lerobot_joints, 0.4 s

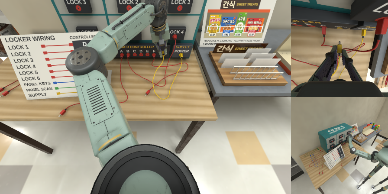R joints -34 94 80 76 -95 -85 -45, 867 -96 126, 16 -22 -96, 2 -97 23, 12. Torso joints 607. Base. Head 0 53. Camera 230 0 567, 60 0 -80, 0 -100 0
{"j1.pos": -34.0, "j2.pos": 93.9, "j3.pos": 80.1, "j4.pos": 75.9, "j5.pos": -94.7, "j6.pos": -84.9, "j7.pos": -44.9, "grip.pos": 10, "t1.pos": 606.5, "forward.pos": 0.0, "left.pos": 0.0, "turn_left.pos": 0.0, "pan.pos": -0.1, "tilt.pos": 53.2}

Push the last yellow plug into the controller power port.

{"j1.pos": -31.4, "j2.pos": 88.3, "j3.pos": 81.5, "j4.pos": 70.9, "j5.pos": -91.0, "j6.pos": -79.2, "j7.pos": -41.5, "grip.pos": 0, "t1.pos": 605.9, "forward.pos": 0.1, "left.pos": 0.0, "turn_left.pos": 0.0, "pan.pos": -0.1, "tilt.pos": 53.2}
